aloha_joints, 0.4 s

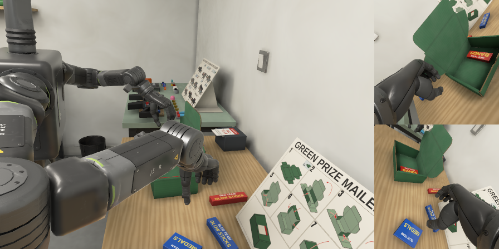R joints 63 84 -67 124 91 -44 -11, 394 -272 935, 8 7 -99, 68 73 11, 70, tips 15 5 124, 21 89 125, 4 90 125, -13 90 122, -27 90 109. L joints 52 65 -52 128 60 -58 24, 429 189 942, 12 -8 -99, -81 57 -15, 22, tips 15 -29 124, 21 -65 125, 4 -65 125, -12 -65 121, -28 -67 109. Torso joints 282. Base. Camera 175 -806 1325, 32 88 -35, 94 -32 4
[0.910, 1.136, -0.900, 2.232, 1.045, -1.012, 0.427, 0.23, 0.015, -0.029, 0.124, 0.021, -0.065, 0.125, 0.004, -0.065, 0.125, -0.012, -0.065, 0.121, -0.028, -0.067, 0.109, 1.092, 1.467, -1.162, 2.161, 1.583, -0.760, -0.188, 0.72, 0.015, 0.005, 0.124, 0.021, 0.089, 0.125, 0.004, 0.090, 0.125, -0.013, 0.090, 0.122, -0.027, 0.090, 0.109, 0.282, 0.000, 0.000, 0.000]

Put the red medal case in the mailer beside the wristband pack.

[0.910, 1.135, -0.900, 2.233, 1.044, -1.013, 0.428, 0.23, 0.015, -0.028, 0.124, 0.021, -0.065, 0.125, 0.005, -0.065, 0.125, -0.012, -0.065, 0.121, -0.028, -0.068, 0.109, 1.031, 1.666, -1.169, 1.941, 2.175, -0.936, -1.083, 0.73, 0.015, 0.004, 0.124, 0.021, 0.089, 0.125, 0.004, 0.090, 0.125, -0.012, 0.090, 0.122, -0.028, 0.092, 0.108, 0.282, 0.000, 0.000, 0.000]
